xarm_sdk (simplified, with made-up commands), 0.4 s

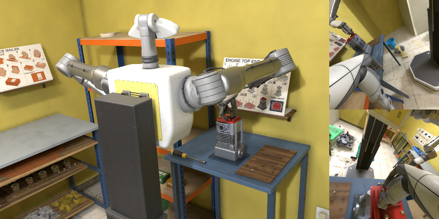R 555 -65 241, 3 -10 -99, -83 55 -8, 5, tips 17 35 122, 19 66 124, 7 46 79, -11 44 71. L 312 360 116, 0 0 -100, -30 95 0, 74, tips 9 10 133, 16 -112 134, 6 -47 81, -11 -43 72. Base. Camera -827 -788 817, 73 61 -31, 62 -78 -8
right.set_servo_cartesian([554.7, -64.9, 241.5, -175.5, -3.7, -124.0])
right.set_gripper_position(39)
right.move_thumb(17.2, 35.2, 121.9)
right.move_index(18.8, 66.0, 123.8)
right.move_middle(6.8, 46.5, 79.1)
right.move_ring(-10.7, 43.9, 70.6)
left.set_servo_cartesian([311.7, 359.7, 116.3, 179.8, 0.1, -162.5])
left.set_gripper_position(604)
left.move_thumb(8.7, 10.2, 133.0)
left.move_index(16.4, -112.5, 134.2)
left.move_middle(6.2, -46.8, 80.7)
left.move_ring(-10.7, -43.4, 71.9)
base.move(0.0, 0.0, 0.0)

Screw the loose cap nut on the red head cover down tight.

right.set_servo_cartesian([553.4, -63.8, 241.5, -179.8, -6.9, -75.4])
right.move_thumb(17.1, 35.3, 121.8)
right.move_index(18.7, 65.7, 123.8)
right.move_middle(6.6, 46.7, 80.1)
right.move_ring(-10.7, 43.8, 71.1)
left.set_servo_cartesian([311.3, 359.9, 116.4, 179.8, 0.1, -162.5])
left.set_gripper_position(606)
left.move_thumb(8.8, 10.4, 133.3)
left.move_index(16.6, -112.6, 134.2)
left.move_ring(-10.7, -43.4, 71.8)
base.move(-0.1, 0.1, 0.0)
